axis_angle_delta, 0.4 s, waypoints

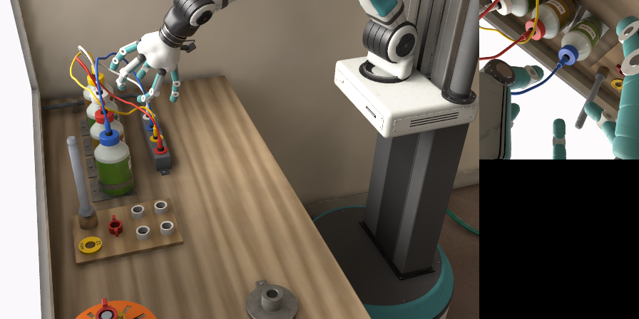R 776 82 322, 53 -27 -80, 42 91 -3, 69, tips 0 -43 147, 95 -31 141, 25 35 147, -25 34 147, -62 -20 153. Base. Camera 909 1335 998, -24 -77 -59, -95 30 0

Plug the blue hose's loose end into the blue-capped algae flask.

position: -6.4 0.5 6.0; rotation: 0.42 0.91 -0.05 9.7; gripper: 6.9; index: 0.0 0.0 0.0; middle: 0.0 0.0 0.0; ring: 0.0 0.0 0.0; little: 1.1 0.4 -0.3
base: 0.0 0.0 0.0
